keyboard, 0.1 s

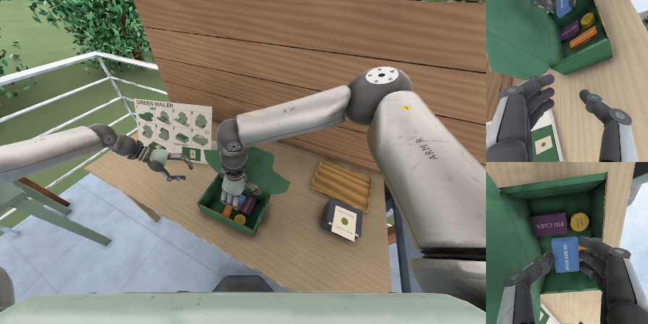R -24 556 306, 1 100 0, -47 0 -88, 35, tips 0 -28 144, 23 25 146, 0 25 146, -23 25 146. L -244 545 422, 77 64 0, -49 59 -64, 39, tips 0 29 145, 23 -28 146, 0 -28 146, -23 -28 147. Base. Head 0 49. Camera 1461, 0 75 66, 100 0 0

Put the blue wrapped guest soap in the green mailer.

R> a19 f3 w11 x15
